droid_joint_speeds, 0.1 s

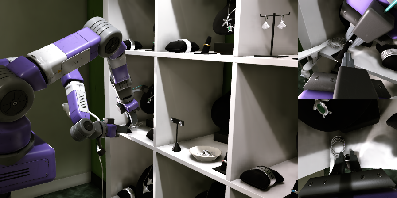R joints -15 63 14 81 114 -20 74, 595 129 55, 46 35 -82, 7 -93 -35, 20. L joints 15 74 20 118 10 -98 -37, 547 121 19, 95 25 -19, 26 -97 0, 0. Torso joints 137. Camera -122 -995 391, 57 80 -18, 81 -58 1

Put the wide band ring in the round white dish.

[0.07, -0.03, 0.12, -0.07, 0.09, -0.12, -0.18, 0.87, 0.00, 0.00, 0.00, 0.00, 0.00, 0.00, 0.00, 0.99, 0.000]
